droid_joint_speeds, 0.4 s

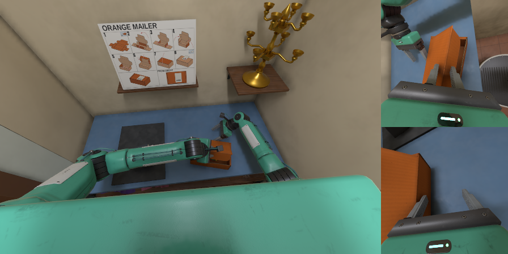R joints 20 18 -16 66 64 -78 -79, 591 -198 907, 2 66 -75, 98 -16 -11, 89. L joints 41 15 -86 103 26 -60 -18, 429 -142 1011, 28 -50 -82, -89 20 -42, 30. Torso joints 924. Base. Head -5 56. Camera 126 -7 1703, 56 -5 -83, -8 -100 0

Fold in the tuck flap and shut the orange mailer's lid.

[0.00, 0.00, 0.00, 0.00, 0.00, 0.00, 0.00, 0.18, -0.43, 0.09, -0.07, -0.05, -1.27, 0.37, 0.24, 0.73, 0.000, 0.000, 0.000, 0.000, 0.00, 0.00]
